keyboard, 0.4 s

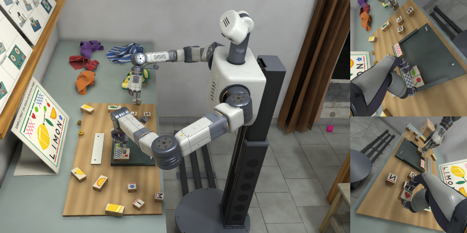R -122 1142 1632, 0 100 0, -8 0 -100, 31, tips 16 24 124, 23 70 126, 6 70 125, -10 42 56, -22 42 51. L -153 1139 1234, 4 96 -27, 19 -28 -94, 51, tips 15 -14 124, 23 -80 125, 6 -80 125, -10 -40 66, -21 -39 60. Base. Camera 2029, 4 61 79, 100 -7 0

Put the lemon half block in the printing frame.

R> a20 s99 i1 e27 x14 thumb -1 -5 1 index 0 2 0 middle 0 2 1 L> a46 r1 s91 i11 q32 j6 middle 1 0 0
